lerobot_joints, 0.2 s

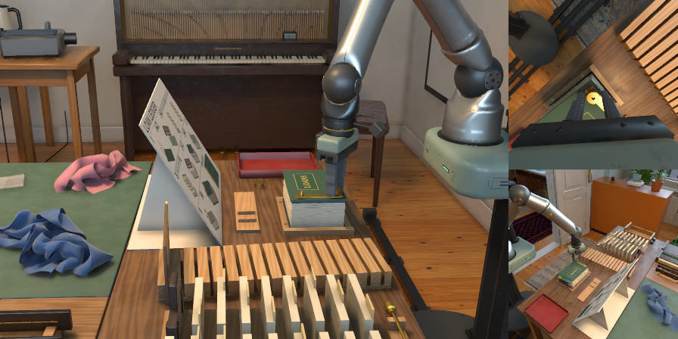R joints -16 36 25 106 -22 43 88, 451 292 100, 1 0 -100, 56 83 0, 32. Torso joints 525. Base. Camera 689 1434 575, -5 -93 -35, -100 6 1
{"j1.pos": -16.0, "j2.pos": 35.9, "j3.pos": 25.3, "j4.pos": 106.1, "j5.pos": -22.1, "j6.pos": 42.8, "j7.pos": 87.5, "grip.pos": 29, "t1.pos": 525.2, "forward.pos": 0.0, "left.pos": 0.0, "turn_left.pos": 0.0}

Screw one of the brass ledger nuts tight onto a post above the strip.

{"j1.pos": -11.3, "j2.pos": 37.5, "j3.pos": 31.5, "j4.pos": 105.8, "j5.pos": -26.9, "j6.pos": 44.4, "j7.pos": 64.6, "grip.pos": 29, "t1.pos": 525.3, "forward.pos": 0.0, "left.pos": 0.2, "turn_left.pos": 0.0}
